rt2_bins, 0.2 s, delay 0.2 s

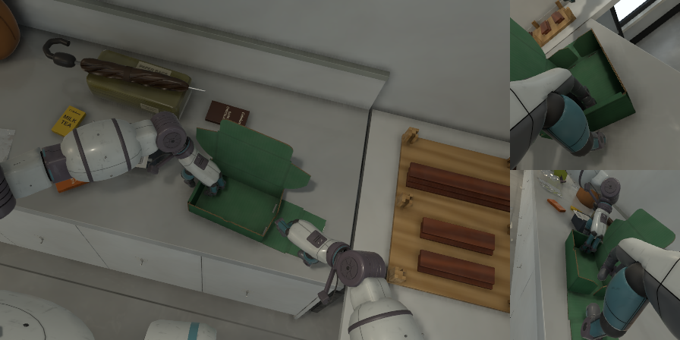R 404 -417 128, 17 14 -97, 68 70 22, 30, tips 24 24 133, 24 93 135, 8 55 93. L 582 -149 30, 1 9 -100, 24 97 9, 30, tips 21 -33 153, 30 -83 155, 6 -84 154. Base. Camera 31 -229 1342, 43 -5 -90, 7 -99 9

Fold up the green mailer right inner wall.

0 145 110 112 124 134 141 191 128 128 128 128 128 128 128 128 128 128 128 128 128 128 128 190 128 128 128 128 128 128 128 128 128 128 128 128
